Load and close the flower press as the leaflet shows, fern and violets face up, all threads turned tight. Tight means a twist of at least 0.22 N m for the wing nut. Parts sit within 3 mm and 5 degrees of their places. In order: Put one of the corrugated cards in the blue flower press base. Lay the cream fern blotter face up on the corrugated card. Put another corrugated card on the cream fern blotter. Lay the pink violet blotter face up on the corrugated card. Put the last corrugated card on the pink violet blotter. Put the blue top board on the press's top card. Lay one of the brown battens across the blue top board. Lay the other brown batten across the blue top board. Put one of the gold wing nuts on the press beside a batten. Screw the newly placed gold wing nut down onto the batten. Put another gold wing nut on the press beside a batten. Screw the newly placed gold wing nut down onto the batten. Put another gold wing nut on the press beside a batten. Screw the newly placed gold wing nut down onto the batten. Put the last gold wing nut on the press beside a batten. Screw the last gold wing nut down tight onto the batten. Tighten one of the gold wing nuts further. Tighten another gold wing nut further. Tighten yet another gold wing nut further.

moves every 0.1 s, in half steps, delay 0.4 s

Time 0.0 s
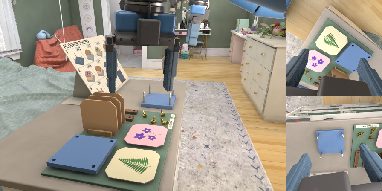C521 R543525454487599500490498401094e619495423 L497531341493600505402494480094e576491317

hold
B502499501
B507498502
B513496504
R496502503 L496502503 B519494506
B525492508
B528492509
B529491509
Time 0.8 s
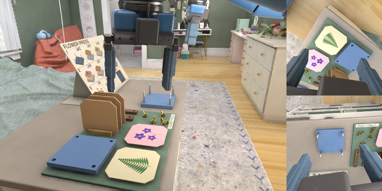C521 R541525455487599500490499400094e616495424 L495531342492600505402494479094e573491319

B529491509
B527492509
B523493507
B518494506
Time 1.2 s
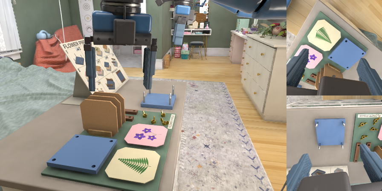C521 R527525460488599499493498400094e604495431 L484532345493600505403494477094e564491324

B513496504
B506498502
hold
hold
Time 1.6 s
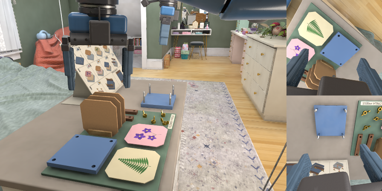C521 R515525463488599499495498400094e593495436 L475532348493600505404494474094e556491328

hold
hold
hold
hold
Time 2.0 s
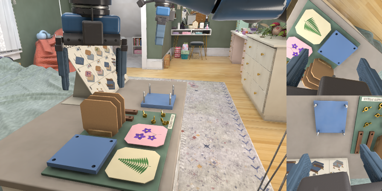C521 R514525463488599499496498400094e591495437 L474531348492600505404494474094e555491329

R500504500 L500504500
R503512499e500514500 L503512499e500514500
R503524499e500528500 L503526499e500528500
R500536500e500538500 L500536500e500538500
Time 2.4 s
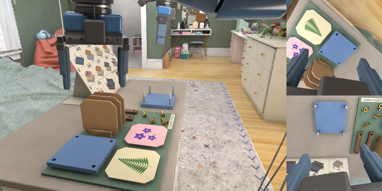C521 R514525463487599499496498400094e591495437 L474531348492600505404494474094e555491329

R497546501e500540500 L498546499e500540500
R497550501e503542499 L497550501e503542499
R500544500e503542499 L499544502e500540500
R503540499e500540500 L502538501e500540500
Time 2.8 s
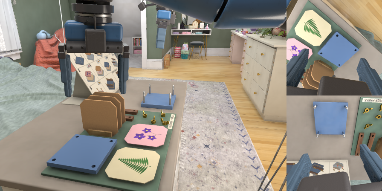C521 R514531463487599499496498400094e592500437 L474537348492600505404494474094e555496329

R503538499e500540500 L503536499e500540500
R501538498e500540500 L503538499e500540500
R500538500e500540500 L501540498e500540500
R500540500e500540500 L500540500e500540500
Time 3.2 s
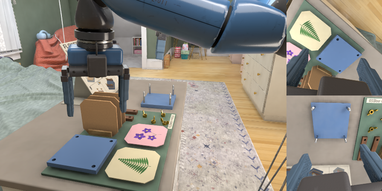C521 R514541463488599499496498400094e592509436 L474547348492600505404494474094e555505329

R500538500e500540500 L500540500e500540500
R500538500e500540500 L500538500e500540500
R500536500e499540502 L500536500e500540500
R500538500e500540500 L500538500e500540500
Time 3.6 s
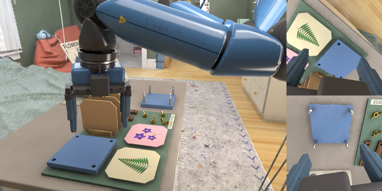C521 R514550463487599499496498400094e592518436 L474556348492600505404494474094e555514329

R500538500e500540500 L500538500e500540500
R500536500e500540500 L500536500e500540500
R500528500e497538501 L500528500e497538501
R500514500e497524501 L500514500e497524501
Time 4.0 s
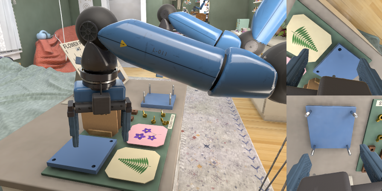C521 R514559463487599499496498400094e592527436 L474565348492600505404494474094e555523329

hold
hold
R503502499
hold
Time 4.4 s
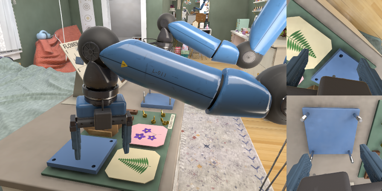C521 R514565463487599499496498400094e591535437 L474571348492600505404494474094e555531329

hold
R501500503502496501460 L500500500499504502460
R502500505504490502460 L498498499498508504460
R501500507507484504460 L494492499498516508460
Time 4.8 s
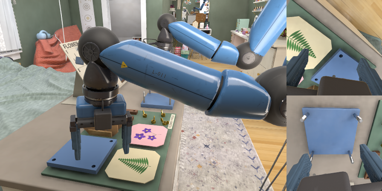C521 R514565463487599499496498400094e591535437 L474571348492600505404494474094e555531329

R502500510511476506460 L491488500496524512500
R502500513513472505460 L489488499494530515460
R503502515515468506460 L489488499494532515460
R501502514514466507460 L489488499494532515462
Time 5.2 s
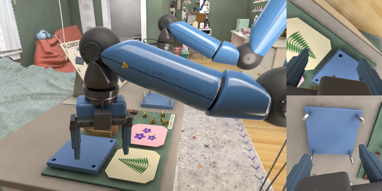C521 R514565464486599501503501400076e592535436 L473570348489599504402490481089e555531329

R501500514514468507466 L488486501494532515500
R503500515515468506500 L489486503494532515500
R503502515513468505500 L492486507493532514500
R502502517513468505500 L492484511493532512500
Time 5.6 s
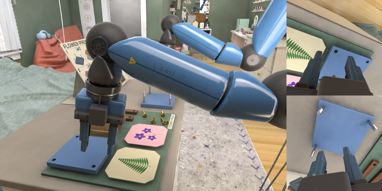C521 R515565467480598507527513404020e596536435 L471568348479598504402479505032e558533328

R505502521514466503500 L492484516494534511500
R506504523515466501500 L492484520493534510500
R508504524513468500500 L491484525493534510500
R509504525513468498500 L492482532492534507500
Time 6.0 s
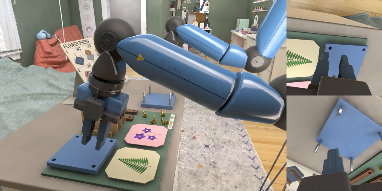C521 R515566471474596512549524416000e599538434 L469564349470595506410470530022e560534328

R512506529513468498500 L495482536492534507500
R514508530514466496500 L496484538492534507500
R515508531514466494500 L497486544491534504500
R514508533514468494500 L498486546489534503500
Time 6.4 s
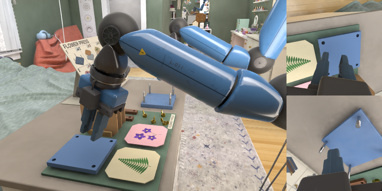C521 R517566476471594515568532434000e602538435 L467561355465593509423467555022e559533330

R516510533513468493500 L499486549491534504500
R518510534514468491500 L500488552491534504500
R520512535514468491500 L501488555489534503500
R521512534513470493500 L502490556489534503500
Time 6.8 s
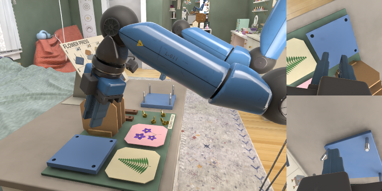C521 R520568483470594517584535458000e604539436 L466557365464593511442469576022e557532333

R520512531512474495500 L503490558489534503500
R513510523509480496500 L504492561487534502500
R509506514504488497500 L505492564487534502500
L507494565487534502500
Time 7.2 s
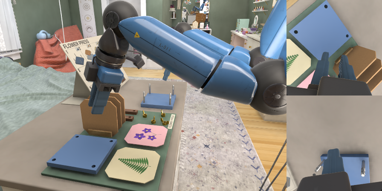C521 R524571491471594519593532483000e605539437 L466555377465593513465474590022e555529338

L506494566486532504500
R500498500502500501500 L507494567485532503500
L509496568485532503500
L508496565486530504500
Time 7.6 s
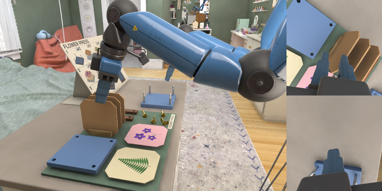C521 R526573494471594520595531494000e606539437 L467553391467593513491483598022e552525346

L508496558487526502500
L507498542490518502500
R500500500 L503498524495512502500
L502498510
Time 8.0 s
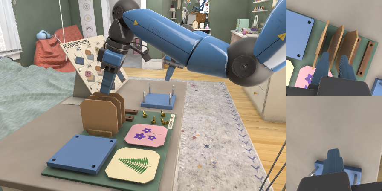C521 R526572494471593520595531494000e606539437 L469553406467594510516495599022e550520354

hold
hold
hold
L500500500
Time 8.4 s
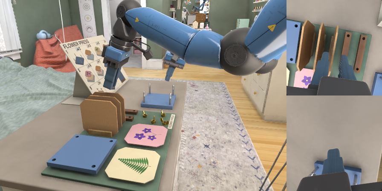C521 R526573495471593520595531494000e606539437 L470552412467594509526500597022e549518359

L498502499
L496506498
L494512499
L491518500
L488522501
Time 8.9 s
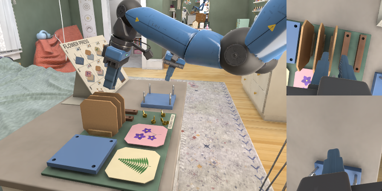C521 R526573495471593520595531494000e606539437 L470553412467594509525500597022e549518358

L488524501
L491524500
L493520501
L496514500500500500478
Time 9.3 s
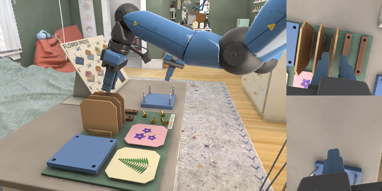C521 R526573494471593520595531494000e606539437 L468557412467594509525500597022e548517358

L497508501
L499506502
hold
hold
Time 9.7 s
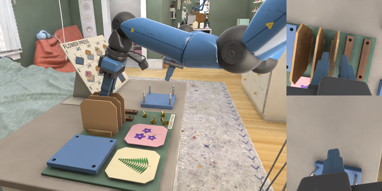C521 R526573495471593520595531494000e606539437 L466561412467594509525500597022e548516358

hold
hold
hold
hold
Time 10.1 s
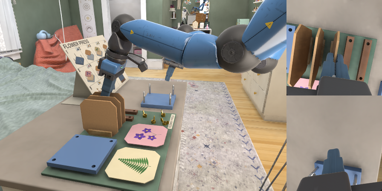C521 R526573495471593520595531494000e606539437 L466562413467594509525500597003e547516359

L500492500
L500482500
L500468500
L502458501
L511456510507500499500
L523460521514500496500
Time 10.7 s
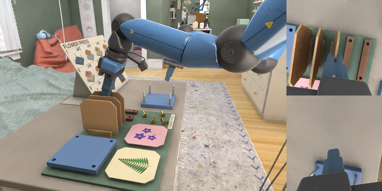C521 R526573495471593520595531494000e606539437 L466560413467594509525500597003e547516359

L540470535522500493500
L552480548531500492500
L556486552535500489500
L557488555537500490500
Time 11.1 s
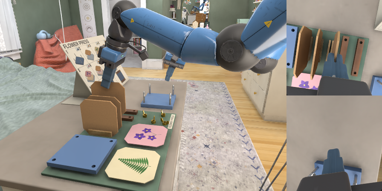C521 R526573495471593520595531494000e606539437 L468551415468594514525495597003e548516359

L559492556537500490500
L559494556537500490500
L559494556537500490500
L560498554537500490500
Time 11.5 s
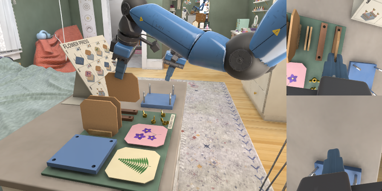C521 R526573495471593520595531494000e606539437 L480547426474589537524469592003e553521356

L558504553536502492500
L556510552538502493500
L552520548539500491500
L547530543537500490500
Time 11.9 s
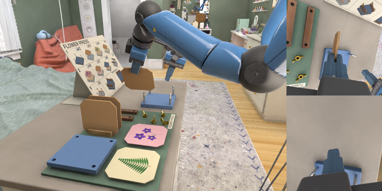C521 R526573495471593520595531494000e606539437 L493546439481577560520443580003e561527353

L541538538534500491500
L533538531531500494500
L523528521522500496500
L514518512513500498500
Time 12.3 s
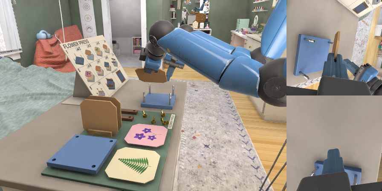C521 R526573494471593520595531494000e606539437 L505551450486559580515422560003e569533348

L507508504505500498500
L502502501
hold
hold
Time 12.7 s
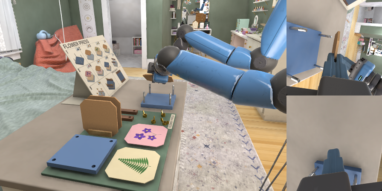C521 R526573494471593520595531494000e606539437 L511557455488545589512412546003e573535345

L500504500
L500510500
L502522501
L501530503
L501536503
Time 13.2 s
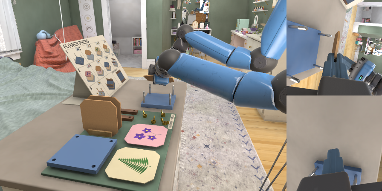C521 R526573494471593520595531494000e606539437 L511558455488544589512412545003e573535345

L500538504
L502536505
L503530504
L501522503
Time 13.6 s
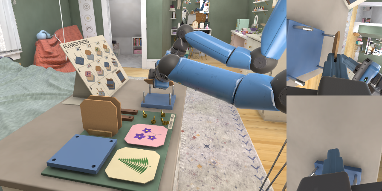C521 R526573494471593520595531494000e606539437 L511563455488544589512412545003e573535345

L501516503
L502510501
L500506500498500499518
L500502500
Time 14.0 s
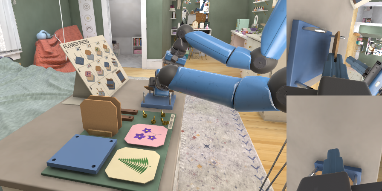C521 R526573495471593520595531494000e606539437 L511571456488544589512412545003e572534346

hold
hold
hold
hold
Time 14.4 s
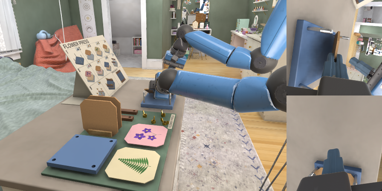C521 R526573494471593520595531494000e606539437 L511573457488545589511412546003e572534347

hold
L501504498
L499510497
L498520495
L497528489
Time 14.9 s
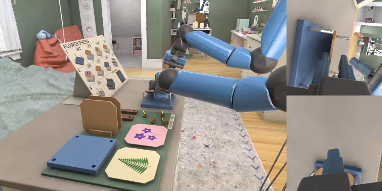C521 R526573494471593520595531494000e606539437 L511573457488545589511412546021e572534347

L496528482
L494520477
L493510471
L494502469
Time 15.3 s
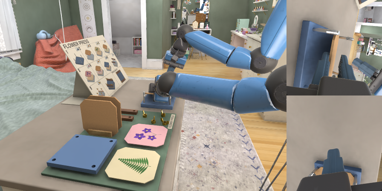C521 R526573495471593520595531494000e606539437 L511577455488545589511412546021e572534347

L496500478
L497500485
hold
hold
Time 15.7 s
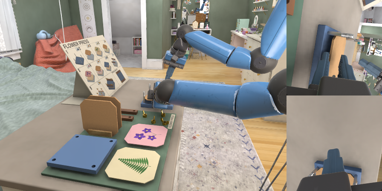C521 R526573494471593520595531494000e606539437 L509580450488545589511412546021e572535343

L500500500
hold
R501500498 L499498497
R498498490501496498500 L499488486497498501500
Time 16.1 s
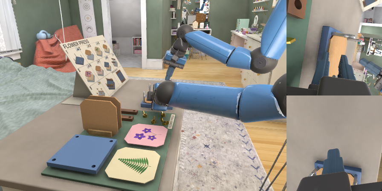C521 R526573495471593520595531494000e606539437 L509580448488545589511412546021e573536342

R494496477501490498500 L497480471493496501500
R487492457504480497500 L490480443482494500500
R483490439504472497500 L484486415473492499500
R478488425504468497500 L482490402471490498500
R477488420505466496500 L480490401473490499500
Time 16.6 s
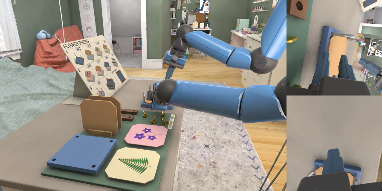C521 R526572492471594520595530498000e606539437 L508578444487547587511413549021e575537340

R476490417506464497500 L481492399478492500500
R474494416504462497500 L480494397482492500500
R476494417504462497500 L480494397487494500500
R477494415505464498500 L480494397
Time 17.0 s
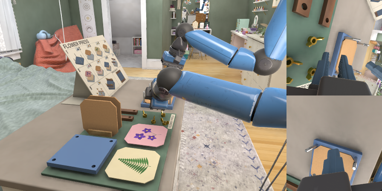C521 R521570477469594516594527521000e607540433 L505575424481564575507425566021e580539333

R476496413505464498500 L480498397
R473496414503464499500 L480500397500498500500
R474498416503464499500 L480500397502498501500
R477500415504462500500 L481502399506500501500
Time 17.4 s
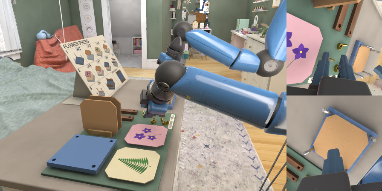C521 R516569458467594511584524548000e607540429 L500573401478571567504432573021e584541326

R477502415504462500500 L483504400509502500500
R476502417504464500500 L482504402512504499500
R476504417506464501500 L481506407516506499500
R476504417506464501500 L481508411521506500500
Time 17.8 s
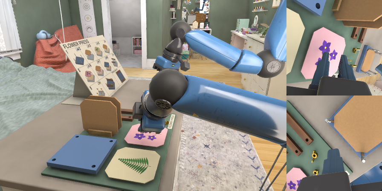C521 R510568438465594505567521571000e605540426 L496573378477569569503430571021e587542321

R476506417506464501500 L483508416524506501500
R477508420506464501500 L486508420527508501500
R477508420506464501500 L488508428528510499500
R478508418506464501500 L489506440528510499500
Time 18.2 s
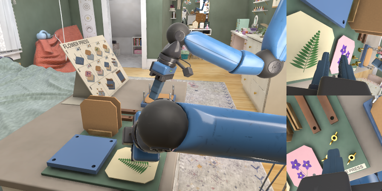C521 R504569420465594500545517588000e601539423 L492575357481560578505422562021e583541318

R478512418508464502500 L493504458521506500500
R477514420508464502500 L496502473512504499500
R478516418508464502500 L499502488504502500500
R479516419508464502500
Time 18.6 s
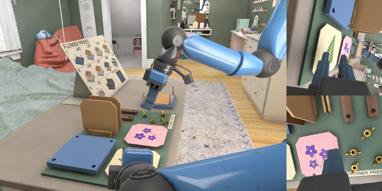C521 R499571401465594495518512598000e595537418 L489577341486541590509410543021e572538311

R481516424509466500500
R482516432507472499500 L500498500
R486512450504480500500
R493506471502486501500
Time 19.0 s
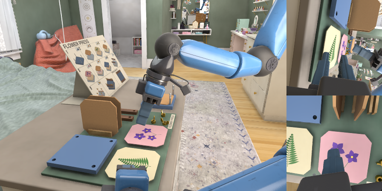C521 R494575383466594492490505599000e589534412 L488577337488536592510408537021e569537309

R498502487502494501500
hold
hold
hold
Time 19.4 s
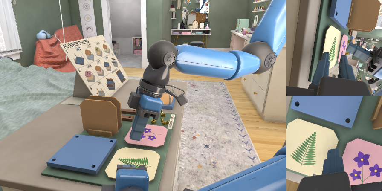C521 R490578372467594491473500596000e584530407 L488577337488536592509408538021e569537309

R500504500
R500510500
R500518500
R499524502
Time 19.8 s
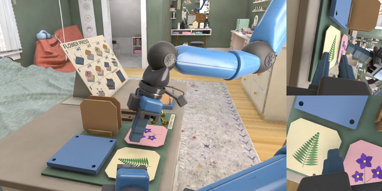C521 R490578371467594491473500596000e583530406 L488577337488536592510408538021e569537309

R499522502
R498518499
R500514500
R500510500
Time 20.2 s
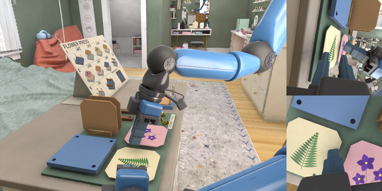C521 R490582371467594491473500596000e583530406 L488577337488536592510408538021e569537309

R500508500
R500504500
hold
R500502500
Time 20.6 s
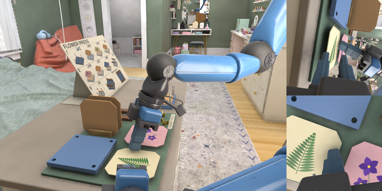C521 R490585371467594491473500596000e583530407 L488577337488536592510408538021e569537309

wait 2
L498502504
L497504510
L496506516500502500500
L495510522
L493512526
